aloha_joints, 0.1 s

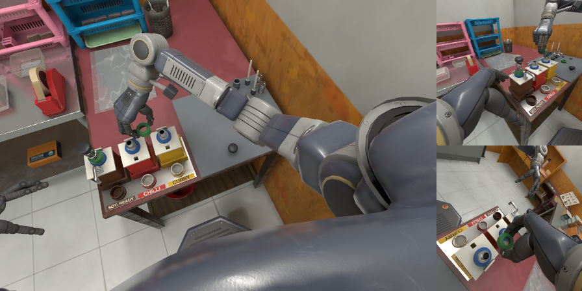R joints -4 50 -37 60 64 -91 -71, 477 71 211, 0 0 -100, -37 93 0, 35, tips 15 19 125, 24 69 126, 6 69 125, -10 42 56, -22 42 51. L joints 97 23 -45 80 79 -102 -50, 349 374 192, 4 -61 -79, -92 28 -26, 96, tips 15 12 123, 21 -106 124, 4 -106 125, -13 -107 122, -28 -104 102. Torso joints 698. Base. Head -22 64. Camera 91 -21 763, 40 -16 -90, -37 -93 0
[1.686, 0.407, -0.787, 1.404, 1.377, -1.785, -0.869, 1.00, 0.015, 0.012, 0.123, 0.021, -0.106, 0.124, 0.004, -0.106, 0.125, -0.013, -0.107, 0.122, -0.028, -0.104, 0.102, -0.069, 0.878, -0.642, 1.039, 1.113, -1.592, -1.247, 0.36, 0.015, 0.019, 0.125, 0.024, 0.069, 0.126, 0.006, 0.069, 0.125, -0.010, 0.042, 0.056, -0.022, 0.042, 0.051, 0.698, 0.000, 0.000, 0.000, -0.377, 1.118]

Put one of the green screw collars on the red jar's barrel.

[1.686, 0.407, -0.787, 1.404, 1.377, -1.786, -0.869, 1.00, 0.015, 0.012, 0.123, 0.021, -0.106, 0.124, 0.004, -0.106, 0.125, -0.013, -0.107, 0.122, -0.028, -0.104, 0.102, -0.153, 0.959, -0.647, 0.887, 1.164, -1.620, -1.394, 0.20, 0.016, 0.033, 0.122, 0.023, 0.061, 0.124, 0.006, 0.063, 0.123, -0.010, 0.042, 0.056, -0.021, 0.042, 0.051, 0.698, 0.000, 0.000, 0.000, -0.377, 1.118]
